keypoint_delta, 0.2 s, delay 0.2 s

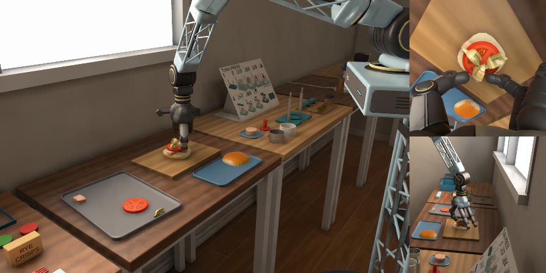R -83 541 1301, 0 100 0, -10 0 100, 32, tips 0 -29 158, 30 125 157, 0 27 160, -30 124 157. Base. Camera 606, 0 36 93, 100 0 0

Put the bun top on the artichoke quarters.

R500483500500499495499499504t500500500i500500500m500500500r500500500 B500500500
